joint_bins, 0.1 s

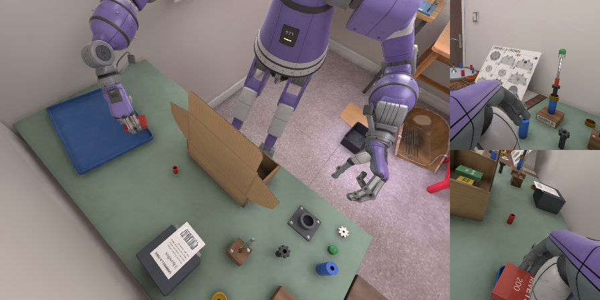R joints 45 64 -41 83 102 -52 -52, 442 -341 65, -11 8 -99, 67 74 -1, 46, tips 15 16 124, 23 76 125, 6 77 125, -10 43 56. L joints -21 31 22 134 19 -32 67, 379 320 174, 58 -41 -71, -74 -63 -24, 54, tips 15 -12 124, 24 -81 125, 7 -81 126, -10 -40 66. Torso joints 467. Base. Camera 754 92 686, -51 -16 -85, -46 88 11

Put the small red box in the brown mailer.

121 137 125 146 108 147 157 82 128 128 128 128 128 128 128 128 128 128 128 128 128 128 128 128 128 128 128 143 128 128 128 128 128 128 128 128 128 128 128 128 128 128 128 128
